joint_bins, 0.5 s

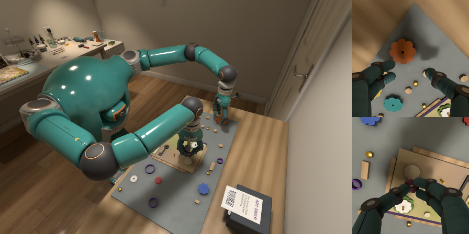R joints 114 37 -72 84 92 -93 -128, 531 -5 63, 0 0 -100, -94 -33 0, 8, tips 0 -10 145, 12 14 146, -12 16 147. L joints 105 67 -69 86 -86 92 -9, 576 253 67, 0 0 -100, 61 -79 0, 50, tips 0 34 145, 12 -33 146, -12 -33 147. Torso joints 386. Base. Camera 690 -394 641, -36 64 -67, 88 47 -3

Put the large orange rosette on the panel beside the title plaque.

136 91 123 94 126 132 96 0 128 128 128 128 128 128 128 128 128 123 133 128 120 127 125 114 102 128 128 128 128 128 128 128 128 128 128 128 128 128
